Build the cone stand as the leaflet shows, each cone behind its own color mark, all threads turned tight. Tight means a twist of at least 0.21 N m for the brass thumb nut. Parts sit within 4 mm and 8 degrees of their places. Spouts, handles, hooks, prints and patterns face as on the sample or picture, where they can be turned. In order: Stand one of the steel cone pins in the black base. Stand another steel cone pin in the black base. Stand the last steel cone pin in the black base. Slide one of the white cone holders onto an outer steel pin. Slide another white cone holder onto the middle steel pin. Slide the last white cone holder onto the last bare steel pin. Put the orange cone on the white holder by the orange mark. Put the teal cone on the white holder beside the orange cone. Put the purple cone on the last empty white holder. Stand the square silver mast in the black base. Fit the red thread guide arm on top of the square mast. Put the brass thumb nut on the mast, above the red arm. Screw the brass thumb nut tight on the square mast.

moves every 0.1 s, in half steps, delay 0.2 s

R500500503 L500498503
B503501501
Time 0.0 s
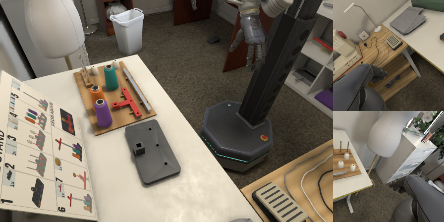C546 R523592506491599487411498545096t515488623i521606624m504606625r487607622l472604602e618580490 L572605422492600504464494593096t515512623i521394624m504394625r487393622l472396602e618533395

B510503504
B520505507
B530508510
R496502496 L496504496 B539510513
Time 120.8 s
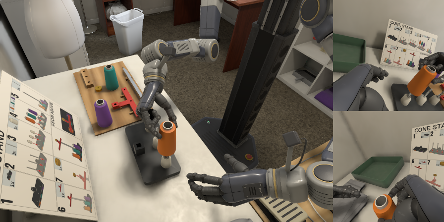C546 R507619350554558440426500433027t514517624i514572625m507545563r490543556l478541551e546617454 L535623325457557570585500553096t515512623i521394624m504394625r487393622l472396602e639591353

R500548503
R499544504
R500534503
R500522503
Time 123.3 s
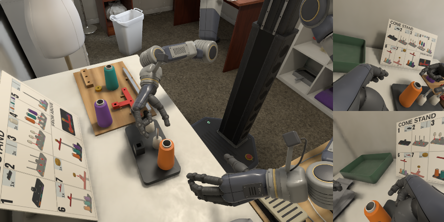C546 R499627362548559435420500441040t515509624i515585625m506543574r490541565l478540558e547624464 L535623325457557570585500553096t515512623i521394624m504394625r487393622l472396602e639591353

R457496600503532500500e517524553
R457498600503532500500l501499501
R458498599503534500500
R458500599503534500500
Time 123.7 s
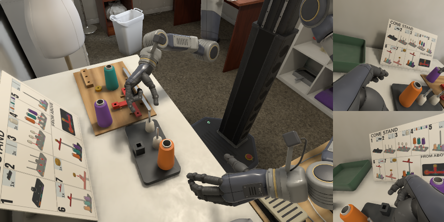C546 R488624383532560427408501461041t515508624i515586625m506543574r490540566l478540559e552629474 L535623325457557570585500553096t515512623i521394624m504394625r487393622l472396602e639591353

R458500599501534501500
R458500599501534501500
R458498599503534500500
R458498599503534500500
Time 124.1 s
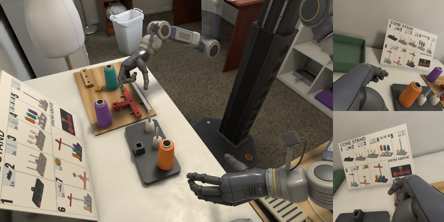C546 R478624404512562422401501486042t515508624i515586625m506543574r490540566l479539560e555632487 L535623325457557570585500553096t515512623i521394624m504394625r487393622l472396602e639591353

R457500598503532500500
R457498598503532500500
R457498598503534500500
R458502596503534500500
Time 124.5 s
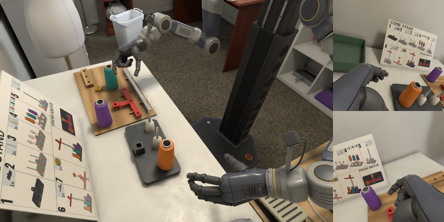C546 R468624425492563423401501511042t515508624i515586625m506543574r490540566l479539560e557633496 L535623325457557570585500553096t515512623i521394624m504394625r487393622l472396602e639591353

R459508595501534501500
R462522589501532501500
R465536573503526500500
R474544530503514500500
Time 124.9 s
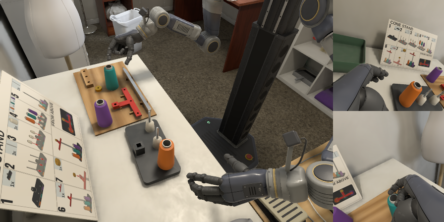C546 R459625444475565428406501533042t515508624i515586625m506543574r490540566l479539560e558634500 L535623325457557570585500553096t515512623i521394624m504394625r487393622l472396602e639591353

R483544493
R492528485
hold
hold
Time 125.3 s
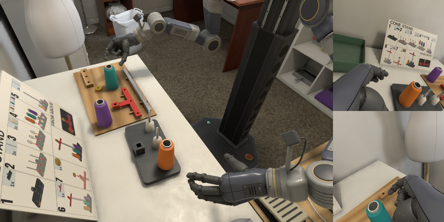C546 R451634454465566433412500547042t515508624i515586625m506543574r490540566l479539560e559633503 L535623325457557570585500553096t515512623i521394624m504394625r487393622l472396602e639591353

hold
R495510490
R489520479
R487524472499502501500
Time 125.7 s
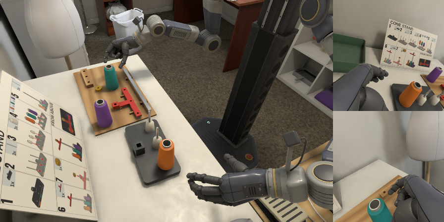C546 R451635453464566433412500547042t515508624i515586625m506543574r490540566l479539560e559633503 L535623325457557570585500553096t515512623i521394624m504394625r487393622l472396602e639591353

R489524477
R493514486
hold
hold
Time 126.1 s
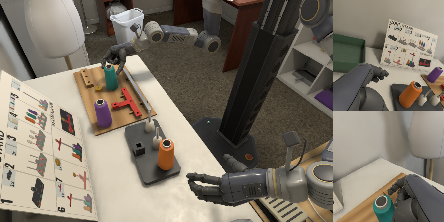C546 R448640448464565433412500548042t515508624i515586625m506543574r490540566l479539560e558634500 L535623325457557570585500553096t515512623i521394624m504394625r487393622l472396602e639591353

Rt500504500i500495500
Rt500505500
Ri500495500
Rt500503500i500495500
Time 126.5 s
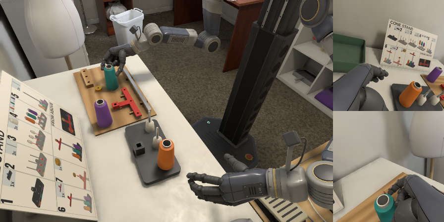C546 R448640447463565433412500548038t515510624i515583625m506543574r490540566l479539560e558634500 L535623325457557570585500553096t515512623i521394624m504394625r487393622l472396602e639591353

Rt500503500i500495500
Rt500503500i500495500
Rt500504500i500495500
Rt500504500i500495500
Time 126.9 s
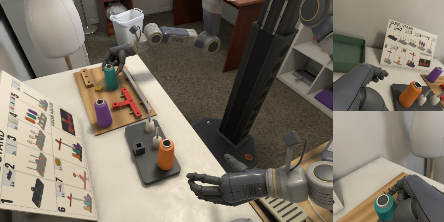C546 R448640447463565434412500548031t515514624i515577625m506543574r490540566l479539560e558634500 L535623325457557570585500553096t515512623i521394624m504394625r487393622l472396602e639591353

Rt500499500i499500500
Rt500507499i500493499m500500499l500500499
Rt501515498i502486497m500500497r500500497l500500497
Rt501520496i502480495l501500497
R501496501m500500497r500500497
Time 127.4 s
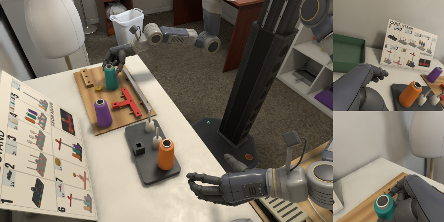C546 R448640447463565434412500548027t515517624i515574625m507543574r490540566l479539559e558634500 L535623325457557570585500553096t515512623i521394624m504394625r487393622l472396602e639591353

R503476500t501521496i502480495m500500497r500500497l501501497
R505454494500498500500m500500497
R520442475500496500500m500500497r500500497l500500498
R535438451500494500500m500500497r500500497l500500498e495498463
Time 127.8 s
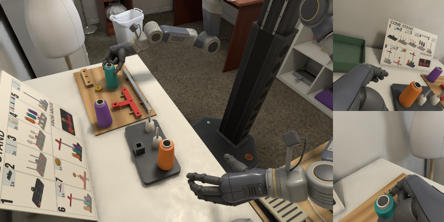C546 R448637447464565434412500548026t515518624i514573625m507543570r490540562l479539555e558634499 L535623325457557570585500553096t515512623i521394624m504394625r487393622l472396602e639591353

R545444433500492500500
R551454427499492499500m500500497r500501498l500501498
R551458425500492500500
R552462423500490500500
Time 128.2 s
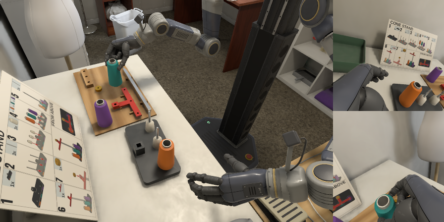C546 R455626437467565432410500544026t515518624i515573625m507544566r490540559l479540553e556633492 L535623325457557570585500553096t515512623i521394624m504394625r487393622l472396602e639591353

R552464423500490500500m500501498r499501499l500501499
R553466424500490500500
R555464423499490499500
R552464423499490499500r500501499l500501499
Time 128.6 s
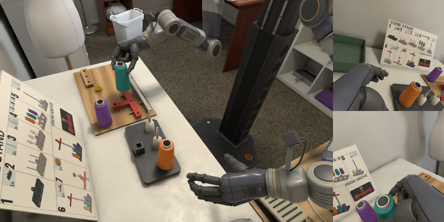C546 R468617418472566430407500537026t515518624i515573625m507544563r490541557l478541552e556632485 L535623325457557570585500553096t515512623i521394624m504394625r487393622l472396602e639591353

R552464423500492500500
R552464423500492500500
R553464424499490501500
R552466426499490501500e517474448
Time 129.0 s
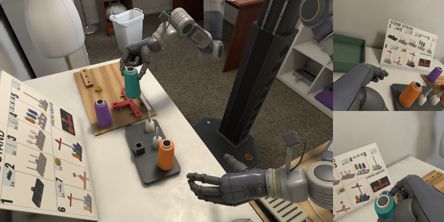C546 R478610402476566428405500532026t515518624i515573625m507545563r490542556l478542551e557629474 L535623325457557570585500553096t515512623i521394624m504394625r487393622l472396602e639591353

R553468424500490500500
R553472422499490499500
R552490423499492499500
R549512429500492500500
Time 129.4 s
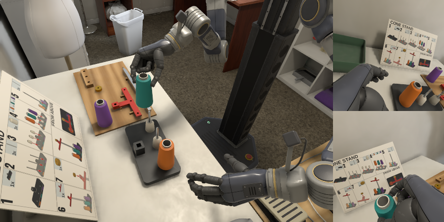C546 R491602382482565427403500524026t515518624i515573625m507545563r490542556l478542551e560623463 L535623325457557570585500553096t515512623i521394624m504394625r487393622l472396602e639591353

R535538451
R518552476500496500500
R507536495
hold
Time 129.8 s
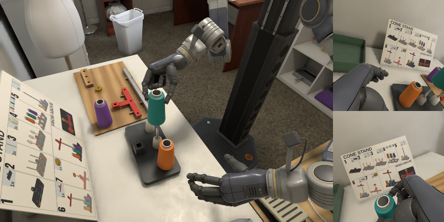C546 R500608368485566426402500520026t515518624i515573625m507545563r490542556l478542551e562620458 L535623325457557570585500553096t515512623i521394624m504394625r487393622l472396602e639591353

hold
R500500503
R500502503
R497520503
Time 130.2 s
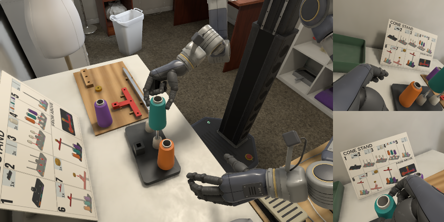C546 R501611368486566426402500519026t515518624i515573625m507545563r490542556l478542551e562622461 L535623325457557570585500553096t515512623i521394624m504394625r487393622l472396602e639591353

R497540503497500500500
R497558503
R500566503
R500562503
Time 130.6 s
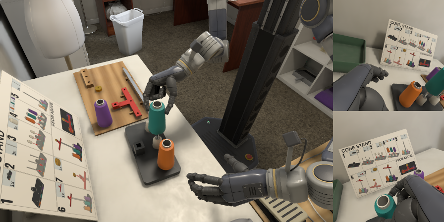C546 R500617368486565425402500519026t515518624i515573625m507545563r490542556l478542551e562623463 L535623325457557570585500553096t515512623i521394624m504394625r487393622l472396602e639591353

R503554503
R502548504
R500544503
R500534503
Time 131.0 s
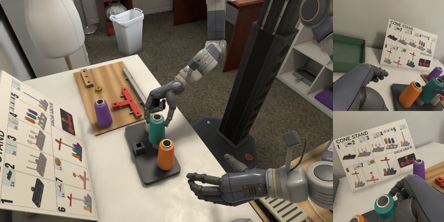C546 R500631368486565425402500519026t515518624i515573625m507545563r490542556l478542551e561627469 L535623325457557570585500553096t515512623i521394624m504394625r487393622l472396602e639591353

R500522503
R500510503
hold
R502500504
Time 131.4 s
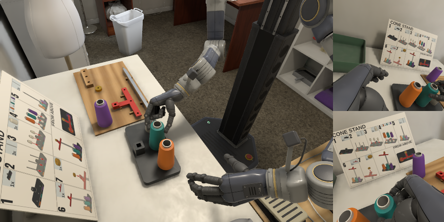C546 R500637368486565425402500519026t515518624i515573625m507545563r490542556l478542551e561628472 L535623325457557570585500553096t515512623i521394624m504394625r487393622l472396602e639591353

hold
R500500503t500516497i502485497r500501500
Rt500505499i501495499
Rt500499500i500501500r500499500
Rt500498500i500502500r500499500
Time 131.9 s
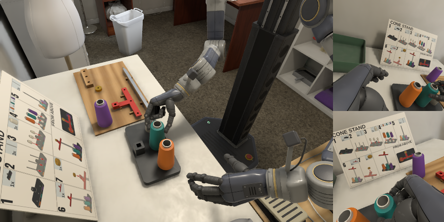C546 R500637368486565425402500519026t515518624i515573625m507545563r490542556l478542551e561628472 L535623325457557570585500553096t515512623i521394624m504394625r487393622l472396602e639591353

Rt500497500i500503500
Rt500496500i500504500
Rt500493500i500508500m500499505r500499502l500498503
Rt500495500m500498507r500499506
